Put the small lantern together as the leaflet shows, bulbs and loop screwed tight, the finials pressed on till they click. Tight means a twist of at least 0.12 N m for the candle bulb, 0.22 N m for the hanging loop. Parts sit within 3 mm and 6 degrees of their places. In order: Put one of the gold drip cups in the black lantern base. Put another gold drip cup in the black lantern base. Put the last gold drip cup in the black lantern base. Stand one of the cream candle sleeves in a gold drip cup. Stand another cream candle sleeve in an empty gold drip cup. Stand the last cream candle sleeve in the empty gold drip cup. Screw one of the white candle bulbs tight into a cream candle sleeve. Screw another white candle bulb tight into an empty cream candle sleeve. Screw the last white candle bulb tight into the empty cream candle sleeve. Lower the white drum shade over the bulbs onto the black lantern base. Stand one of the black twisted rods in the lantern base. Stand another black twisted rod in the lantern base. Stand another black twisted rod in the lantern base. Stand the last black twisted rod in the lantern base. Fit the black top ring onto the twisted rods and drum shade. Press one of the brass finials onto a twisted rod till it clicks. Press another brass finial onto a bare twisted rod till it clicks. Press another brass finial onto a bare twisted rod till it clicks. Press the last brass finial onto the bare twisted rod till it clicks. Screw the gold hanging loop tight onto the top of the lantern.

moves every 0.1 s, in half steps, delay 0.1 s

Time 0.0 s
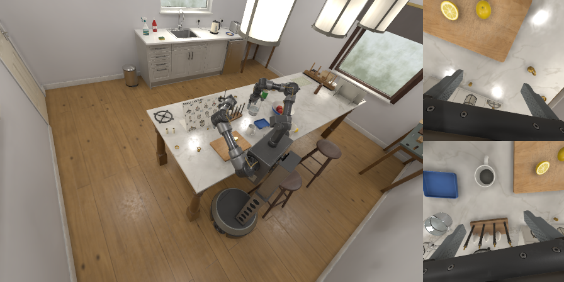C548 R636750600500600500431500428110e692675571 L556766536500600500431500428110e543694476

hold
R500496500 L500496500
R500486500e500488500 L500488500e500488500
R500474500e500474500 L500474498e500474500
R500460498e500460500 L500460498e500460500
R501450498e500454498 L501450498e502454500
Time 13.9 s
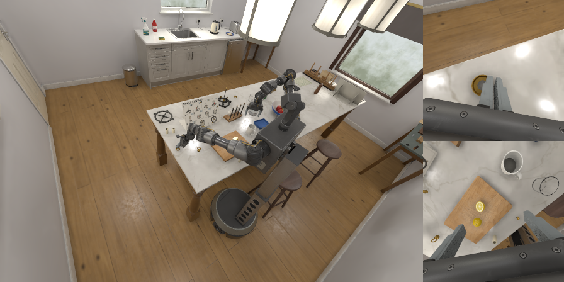C548 R629745558500600500600500502110e680657587 L468822508448585499498500600012e518724462

L510442475500500500533
L509450479
L505468486
hold
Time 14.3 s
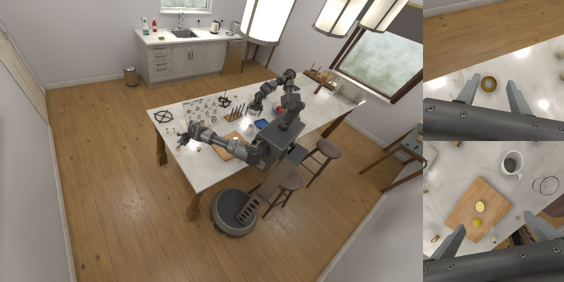C548 R629745558500600500600500502110e680657587 L470811504448585499498499600058e511715455

hold
hold
hold
hold
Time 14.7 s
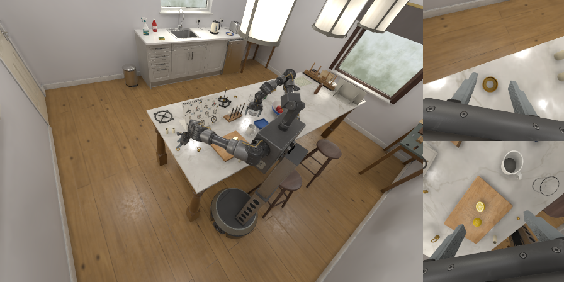C548 R628745559500600500600500502110e680657587 L470809503448585499498500600060e510713455

hold
hold
hold
L504522501
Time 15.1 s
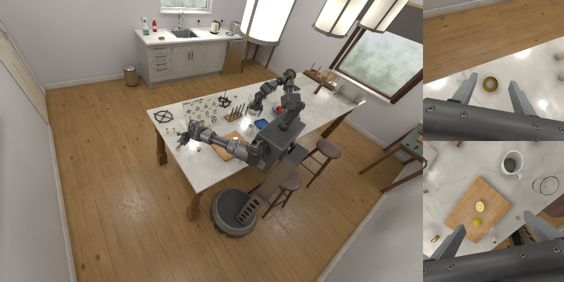C548 R629745558500600500600500502110e680657587 L470809503448585499498500600060e510713455

L506542500
L506556500
L502554501
L502552500
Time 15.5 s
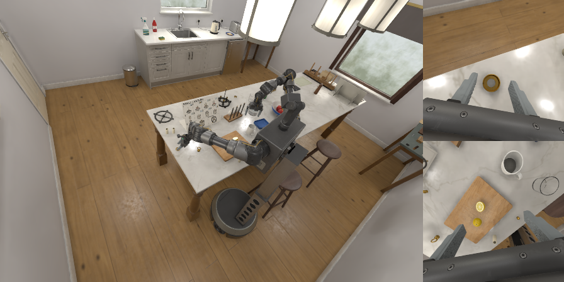C548 R629745558500600500600500502110e680657587 L471817503448585499498500600060e512718456

L500544500
L500526500500502500500
L500512500
hold
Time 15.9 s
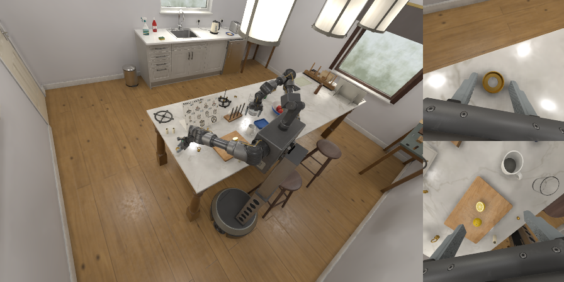C548 R628745558500600500600500502110e680657587 L471825503448585499498500600060e516725458

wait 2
L500498500500500500460
L500498500500500500460
L500500500500500500460
L500500498500500500460
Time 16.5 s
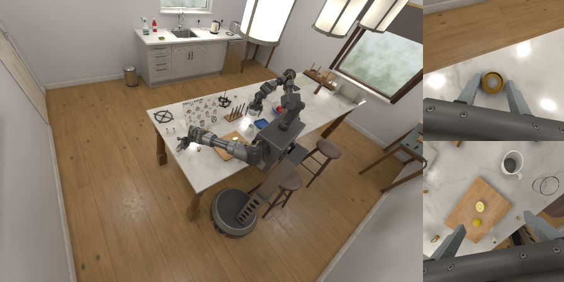C548 R628745558500600500600500502110e680657587 L471825503448585499499500600041e516725458

hold
hold
L500500500
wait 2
R480508485498504500460 L500474500
R457516468494508500460 L500444500e480454495
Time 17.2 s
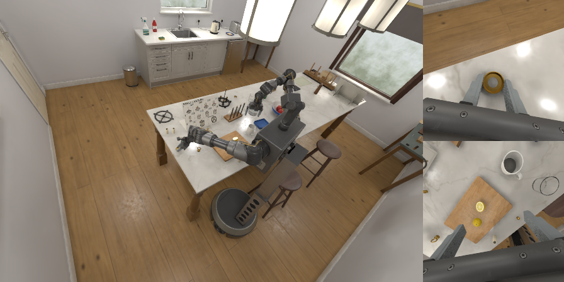C548 R629745558500600500600500502110e680657587 L471825503448585499499500600038e516725458

R433524449490514501460 L498414500e470430487
R419530440488518501500 L500406498e471426485
R411534434486518502460 L498398499e475426482
R408534431485518504468 L500398500e482430486
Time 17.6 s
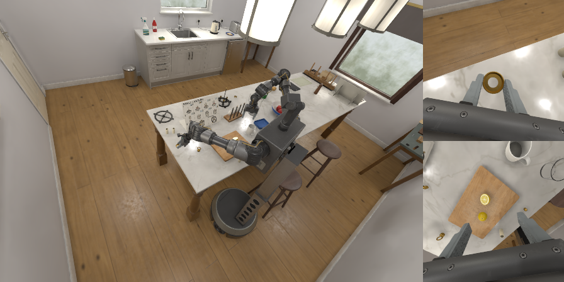C548 R617749550499600494600500493080e666659586 L471811503448585500499500600038e511714455

R410534430485520504500 L502414500e490444492
R410534432485520504500 L502438501e495458497
R411532436486518503500 L500466500
R417530441486518503500 L498488499
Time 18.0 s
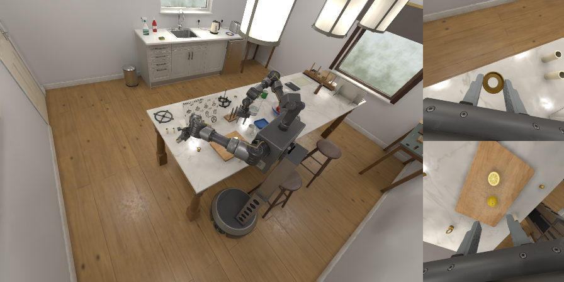C548 R599756537497599484598500481048e647665583 L471794503448585499499500600038e508702453

R431524449488514503500
R451518463492510502500e459520486
R475510482496506501500
L504498501
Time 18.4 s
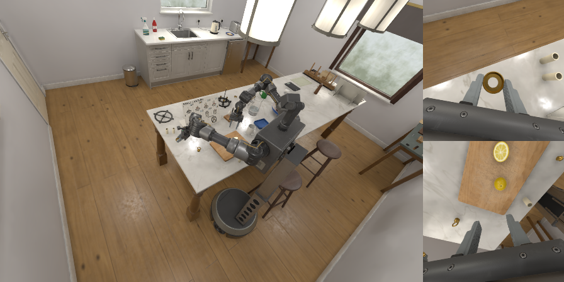C548 R585761527494597477596499471048e635672580 L470792503448585499499500600038e508701452

R500500500
hold
hold
B496500500
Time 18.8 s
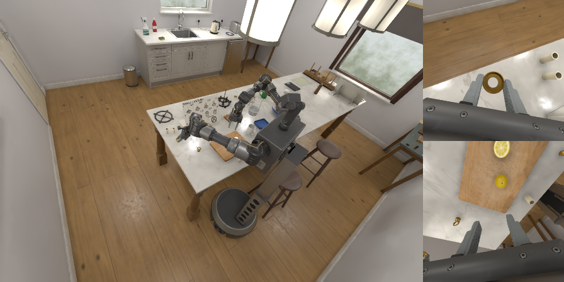C548 R584761526493597477595499470048e633672579 L471792503448585499499500600038e508701452

B484500498
B468500497
B455500495
B451500495
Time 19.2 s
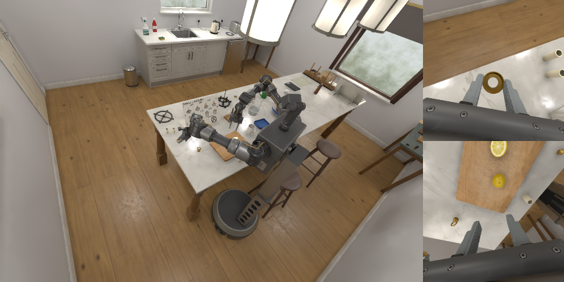C548 R587762523494597476595498470048e639672575 L474794501449586499499501600038e512701448

B454500495
B466500496
B482500497
B495500499
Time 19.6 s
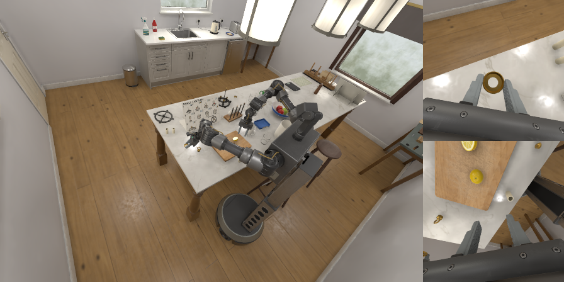C548 R606760507492597478595501469048e654672562 L492790487447585501500499600038e525700437

B500500501
B499500501
B497500500
B495500500
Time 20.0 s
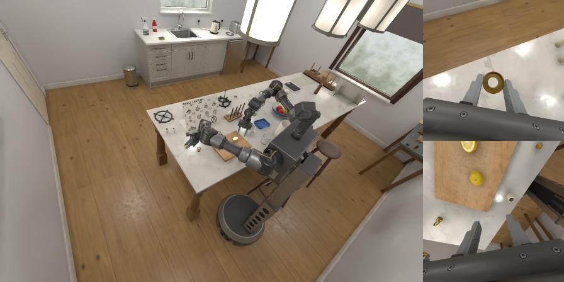C548 R603763511494597476595498468048e655672561 L489794490449586499500501600038e527701437

B494500500
B493500500
B493500499
B492500499
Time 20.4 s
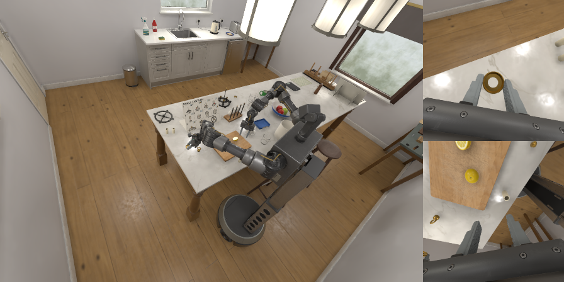C548 R608761505492597477595500468048e657672559 L494791485448585501500499600038e528701435

B492500499
B491500499
B490500499
B489500499
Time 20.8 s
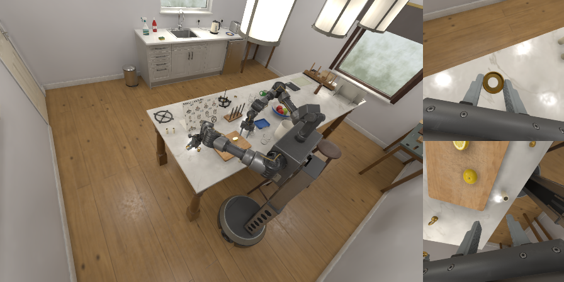C548 R608762505493597477595499468048e659672557 L494793485448586500501500600038e531701433

B489500499
B489500498
B489500498
B489500499
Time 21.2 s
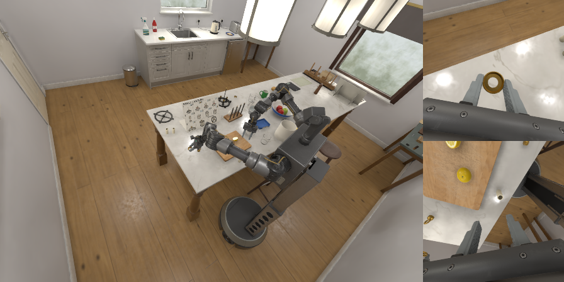C548 R613761501493597477595500468048e663672554 L499792482448585501501500600038e534701430

B489500499
B489500499
B490500499
B490500499
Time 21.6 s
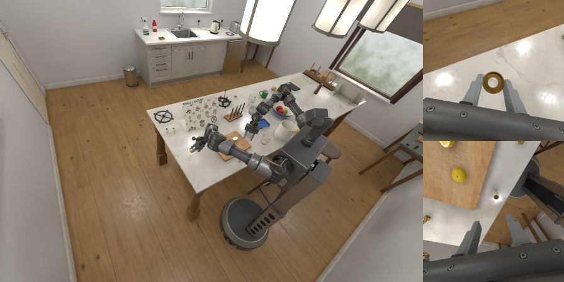C548 R616761498493597477595499467048e667672550 L502792479448585501501500600038e538701427

B490500499
B491500499
B492500499
B492500500
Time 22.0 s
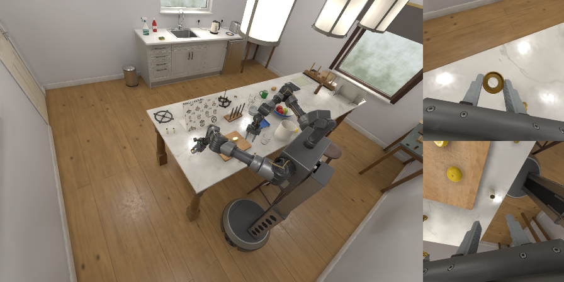C548 R619761496493597477594499467048e670672547 L505792477448585501502500600038e540701425

B493500500
B494500500
B495500499
B496500499
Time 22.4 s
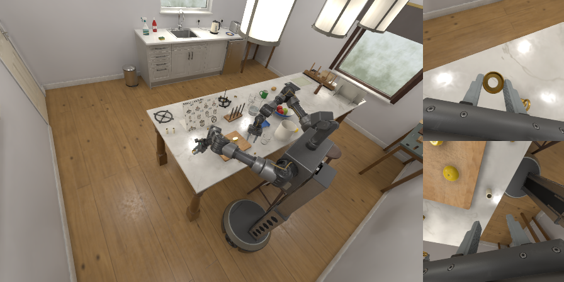C548 R622761494492597477594499467048e672672545 L507792475448585501502500600038e542701423

hold
B498500500
hold
hold
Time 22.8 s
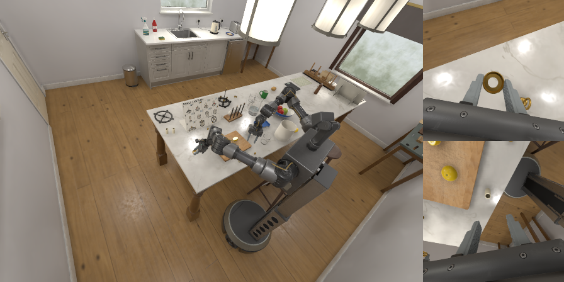C548 R622761493492597477594499467048e674672545 L508792474448585501502500600038e543701422

hold
hold
B499500500
B498500500
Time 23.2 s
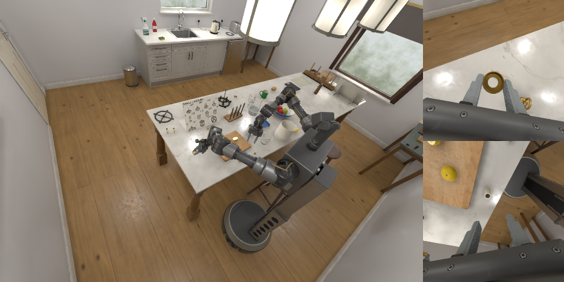C548 R622761493492597477594499467048e674672544 L508792474448585501502500600038e543701422

B497500500
B497500500
B497500500
B497500499
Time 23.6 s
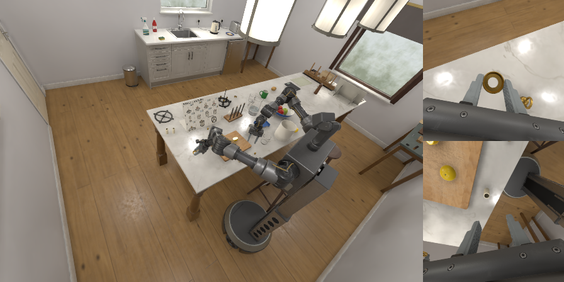C548 R623761492492597477594499467048e674672544 L509792473448585501502500600038e544701421

B497500499
B496500499
B496500500
B495500500
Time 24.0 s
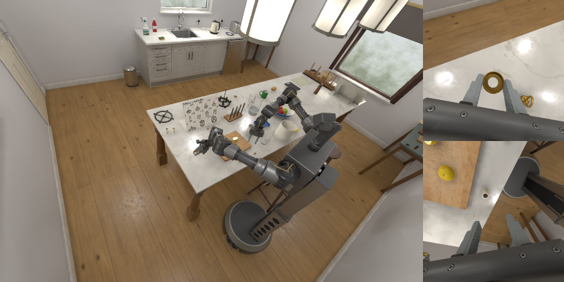C548 R624762491492597477594499467048e676672543 L510792473448585501502500600038e545701421

B495500500
B495500499
B495500499
B495500499
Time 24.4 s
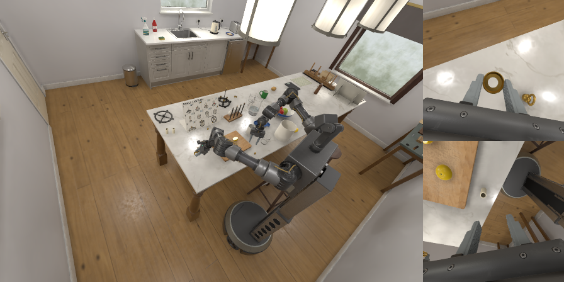C548 R626761489492597477594499467048e677672541 L512792471448585501502500600038e547701419

B501500500
hold
hold
hold
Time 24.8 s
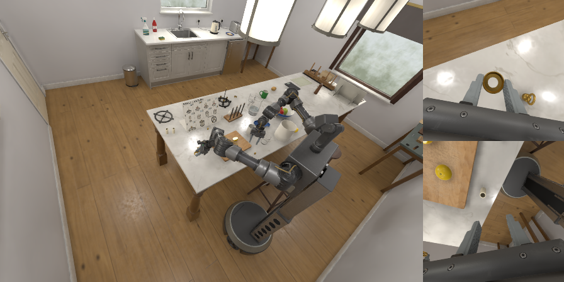C548 R626761490492597477594500467048e677672541 L512792471448585501502500600038e547701419

hold
hold
hold
hold
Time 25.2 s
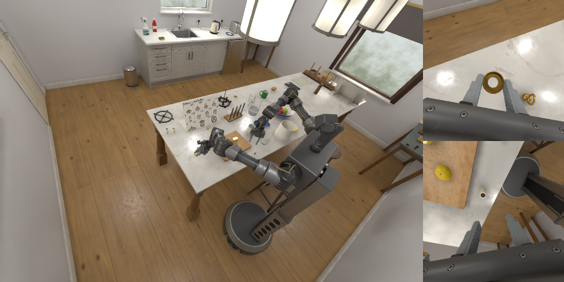C548 R626761489492597477594499467048e677672541 L512792471448585501502500600038e547701419

hold
hold
hold
hold
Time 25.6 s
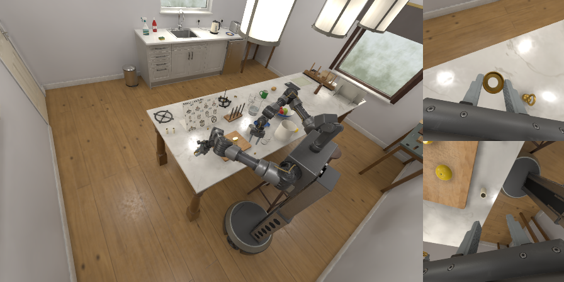C548 R626761490492597477594499467048e677672541 L512792471448585501502500600038e547701419

hold
hold
hold
hold
B502500500
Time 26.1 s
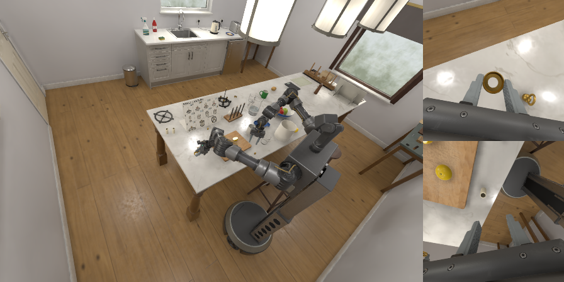C548 R626761490492597477594499467048e677672541 L512792471448585501502500600038e547701419

B505500500
B506500501
B504500501
R498504500502498500500 B498500500
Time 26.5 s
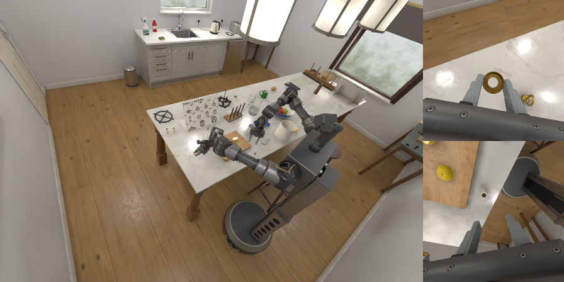C548 R625761490492597477594500467048e676672542 L511792472448585501502500600038e546701420

R500508498505492503500
R500516494512482505500
R497528495516472506500
R487544499523464509500
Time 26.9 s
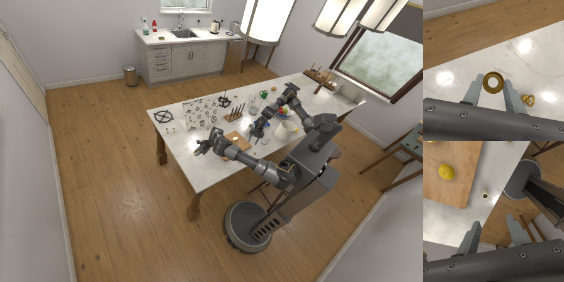C548 R625763490492598480596502472048e675672541 L511792472448585501502500600038e546701420

R482556503528454511500
R484562500532446512500
R484564496536440513500
R484564494537440515500e433528449
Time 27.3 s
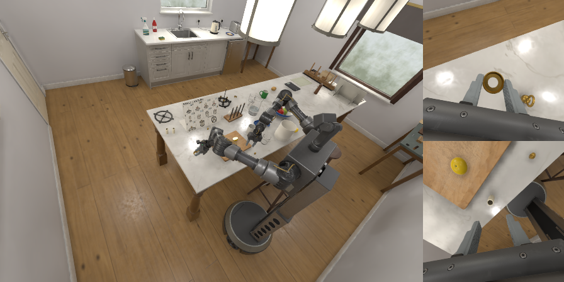C548 R622773490489599495599511503048e665676535 L511793472448585501502500600038e546701420

R484568494539438517500
R481568497537438515500
R478568495537438515500
R479564497537440515500
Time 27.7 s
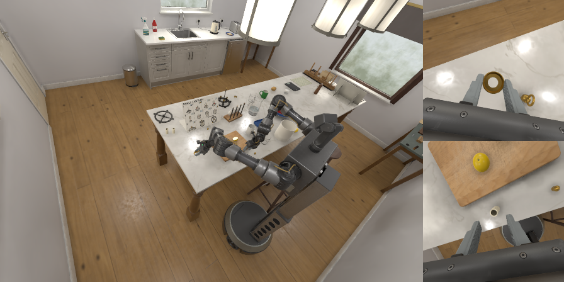C548 R619786489478597513588514546048e652683526 L511792472448585501502500600038e546701420

R482558494535444514500e467568467
R484550494530452513500e484574479
R486542493523460511500e494566493
R491532496519470510500e501560498
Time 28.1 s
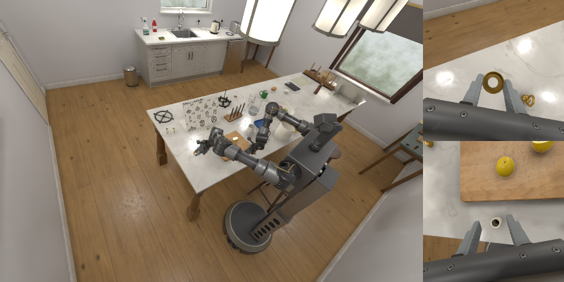C548 R614798488462590523563506578048e646696519 L511792472448585501502500600038e546701420

R493522498512480507500e507546502
R496514499507488504500e508532506
Re507516504
hold
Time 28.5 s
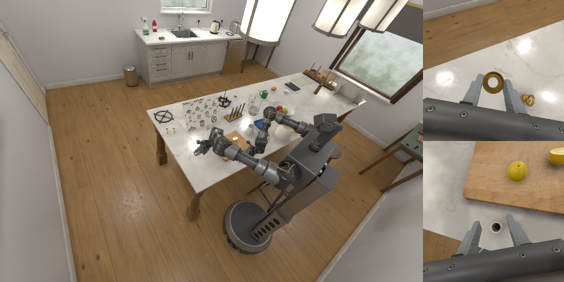C548 R613803488455585525549501587048e646705520 L511792472448585501502500600038e546701420

hold
hold
R502520500
R503540497
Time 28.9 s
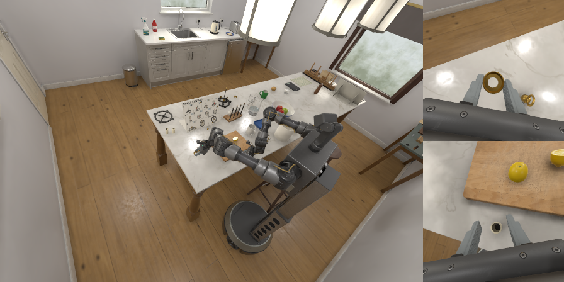C548 R613803488454585525549500587048e647706520 L511792472448585501502500600038e546701420

R505554497e516560506
R502554500e525566510
R502552500e526560512
R500542500e525550510
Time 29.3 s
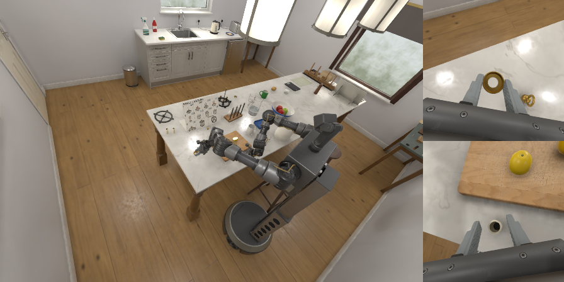C548 R613812487454585525549500587048e649716521 L511792472448585501502500600038e546701420

R502526500500498500500e520536507
hold
hold
R500498498500500500500
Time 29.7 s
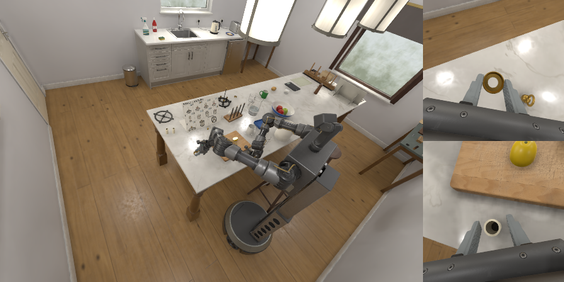C548 R613818487454585525548500588048e653723523 L511792472448585501502500600038e546701420

R500500498500500500460
R500500500500500500460
R500500500500500500460
R500498500500500500460
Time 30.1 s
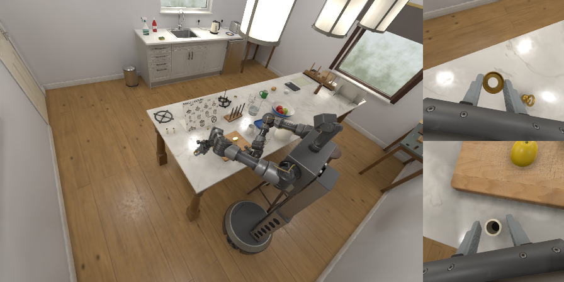C548 R613818487454585525548500588042e653723523 L511792472448585501502500600038e546701420

R500498500500500500472
hold
hold
hold
R502472501 L520486489500508500500
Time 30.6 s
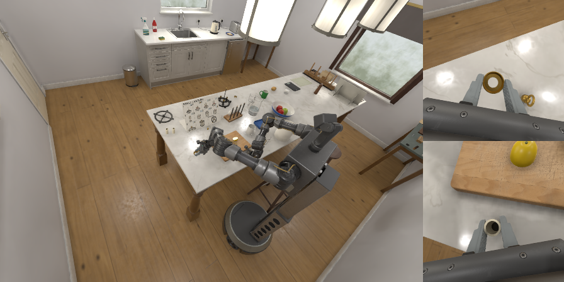C548 R613818487454585525548500588024e653723523 L511792472448585501502500600038e546701420

R505440505500502500500 L539472476500518500500
R511408512 L562456459500526500500
R517394518500504500500e485404506 L573450448500532500500
R521390524502506500500e475376498 L581446444500536500500
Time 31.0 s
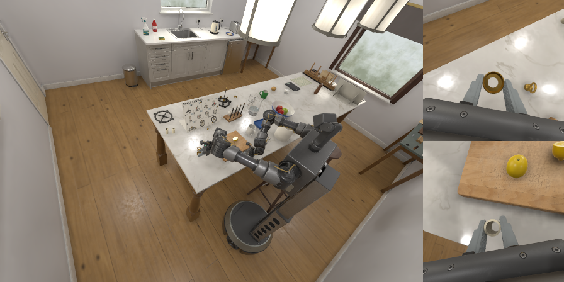C548 R615806489454585525549500587024e652716524 L519787467448585508515500599038e542696413

R521394524502506500500e475360484 L583444446500536498500
R518412520e485374483 L584444448500536498500e491440455
R513434517500504500500e497406488 L586444447500536500500e500430467
R509464510 L584446448498536500500e503434472
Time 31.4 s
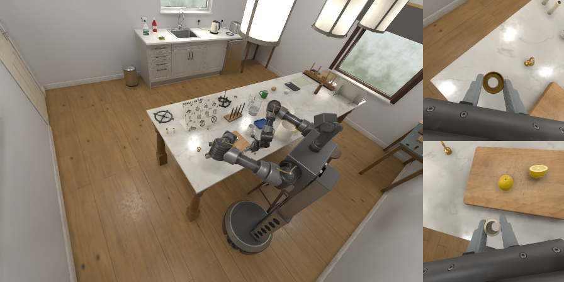C548 R618786493455585527551500586024e648692523 L535776456452585521539499592038e538686401

L578450451498532499500
L562460461498526499500
L544472472500520498500e507464488
L523484486500510500500
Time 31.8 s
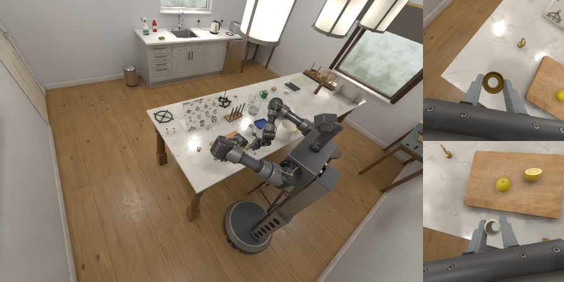C548 R619783494455585527552500585024e649685522 L550766447457585530557500582038e538675396

L509494494
hold
hold
hold
